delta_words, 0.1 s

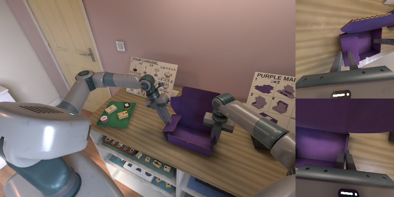R 272 712 503, 0 100 0, 87 0 -49, 8. L 46 669 624, 37 91 -21, 79 -42 -44, 22. Base. Camera 755, -6 62 78, 99 10 0

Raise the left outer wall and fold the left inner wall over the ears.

R down 7 near 1 tipaway 0 close 4 L right 12 up 1 near 6 tipnear 1 tipright 2 open 1 B500500500
